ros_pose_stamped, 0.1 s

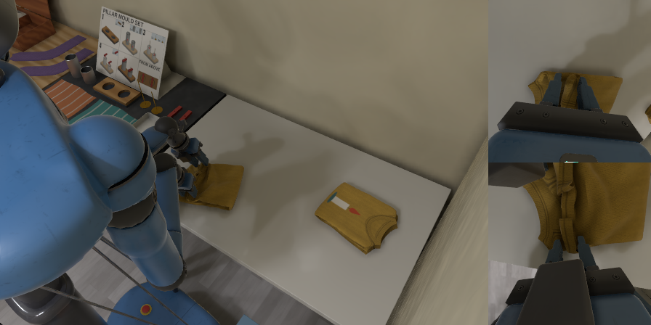R 388 55 45, 30 6 -95, 46 -88 9, 32. L 516 120 42, 33 -19 -93, 44 -84 33, 32. Base. Camera -83 -667 1129, 48 45 -75, 63 -77 -6
right_pose: {position: {x: 0.3881, y: 0.0555, z: 0.0450}, orientation: {x: 0.958, y: 0.240, z: 0.153, w: 0.009}}
right_gripper: {position: 0.0322}
left_pose: {position: {x: 0.5156, y: 0.1204, z: 0.0416}, orientation: {x: 0.949, y: 0.249, z: 0.138, w: 0.135}}
left_gripper: {position: 0.0324}
base: {forward: 0.0000, left: 0.0000, turn_left: 0.000}

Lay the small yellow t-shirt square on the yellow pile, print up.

right_pose: {position: {x: 0.3872, y: 0.0568, z: 0.0454}, orientation: {x: 0.960, y: 0.237, z: 0.150, w: -0.013}}
right_gripper: {position: 0.0342}
left_pose: {position: {x: 0.5143, y: 0.1224, z: 0.0412}, orientation: {x: 0.953, y: 0.248, z: 0.132, w: 0.111}}
left_gripper: {position: 0.0344}
